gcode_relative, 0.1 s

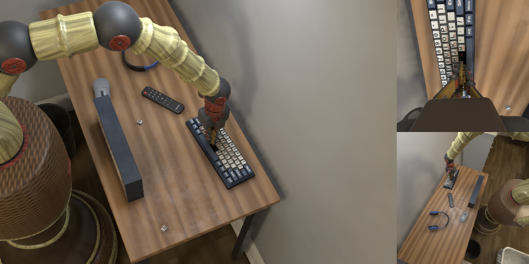R 672 86 50, 1 0 -100, -93 -37 -1, 0. Base. Camera 456 -691 1401, 11 51 -85, 99 -13 5

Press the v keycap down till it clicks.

G91 G1 X-1.2 Y-1.0 Z-3.0
